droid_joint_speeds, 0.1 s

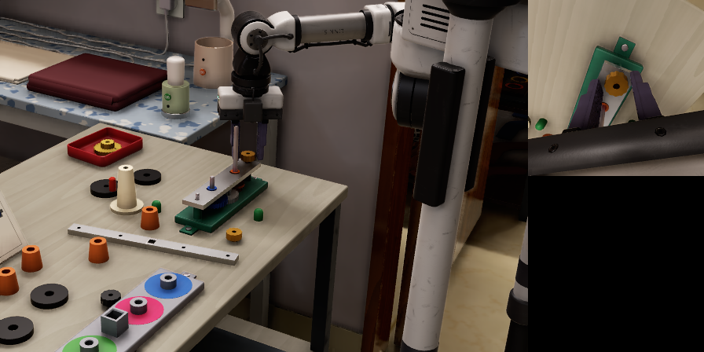R joints 67 91 -92 125 -90 87 95, 634 -30 69, 1 0 -100, -60 -80 -1, 34. Torso joints 622. Base. Camera -397 1015 716, 62 -66 -43, -71 -70 4

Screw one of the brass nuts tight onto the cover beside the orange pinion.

[-0.01, 0.06, -0.02, 0.03, -0.03, -0.03, -1.91, 0.69, 0.000, 0.000, 0.000, 0.00]
